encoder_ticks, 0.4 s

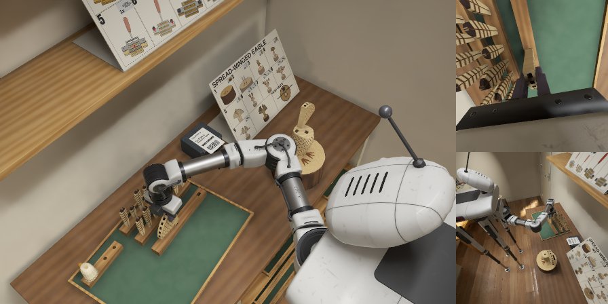R joints 46 96 -88 104 -86 93 -38, 738 42 972, 1 -6 -100, -99 -11 -1, 16. Torso joints 670. Base. Camera 118 504 2209, 39 -49 -78, -79 -61 -1
2568,3140,1044,3229,1067,3104,1611,16,670,0,0,2048

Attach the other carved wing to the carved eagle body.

2677,3171,1118,3277,1122,3153,1568,0,670,0,0,2048
